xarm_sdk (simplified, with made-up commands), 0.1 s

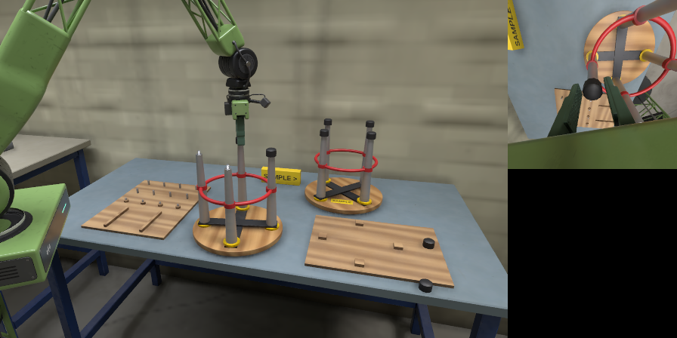R 703 192 250, 0 0 -100, -20 -98 0, 38. Base. Camera 422 -827 584, 28 89 -37, 95 -31 -2
arm.set_servo_cartesian([702.8, 192.4, 250.1, 179.9, 0.1, -11.7])
arm.set_gripper_position(312)
base.move(0.0, 0.0, 0.0)

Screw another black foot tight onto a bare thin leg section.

arm.set_servo_cartesian([702.8, 192.4, 251.1, 179.9, 0.1, 0.3])
base.move(0.2, -0.1, 0.0)
